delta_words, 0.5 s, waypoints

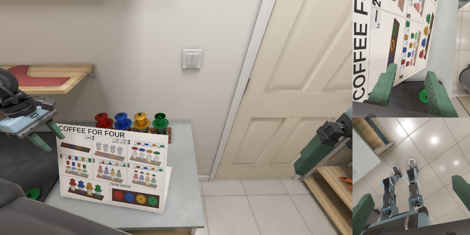R 254 205 101, 0 100 0, 92 0 -39, 110. L -393 354 302, 13 99 -3, -24 0 -97, 40. Base. Head 15 40. Camera 619, 0 64 77, 100 0 0

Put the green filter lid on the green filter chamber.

R right 0 L left 128 down 137 near 45 ccw 10 tipright 2 B500500500 E499500
